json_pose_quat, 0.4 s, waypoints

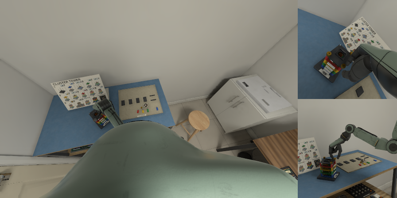R 521 297 161, 1 0 -100, 71 71 1, 11, tips 20 36 148, 20 77 150, 8 54 77, -14 51 69. Base. Camera 99 -17 941, 52 -11 -85, -20 -98 0
{"arm": {"position": [0.521, 0.297, 0.161], "rotation": [0.006, 0.382, 0.924, 0.001], "gripper": 0.011, "thumb": [0.020, 0.036, 0.148], "index": [0.020, 0.077, 0.150], "middle": [0.008, 0.054, 0.077], "ring": [-0.014, 0.051, 0.069]}, "base": [0.000, 0.000, 0.000]}

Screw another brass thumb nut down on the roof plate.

{"arm": {"position": [0.516, 0.302, 0.158], "rotation": [0.001, 0.101, 0.995, 0.000], "gripper": 0.009, "index": [0.020, 0.075, 0.150]}, "base": [0.000, 0.000, 0.001]}
